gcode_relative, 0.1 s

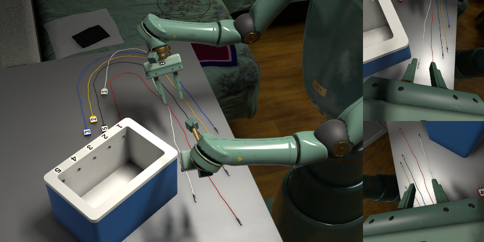R 474 -253 141, -1 62 -78, 95 -25 -21, 40. L 528 31 170, -14 -56 -82, -97 23 1, 31. Camera 978 896 1302, -30 -64 -71, -91 42 0

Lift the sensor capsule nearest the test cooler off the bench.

T2 G91 G1 X0.1 Y0.1 Z-10.0
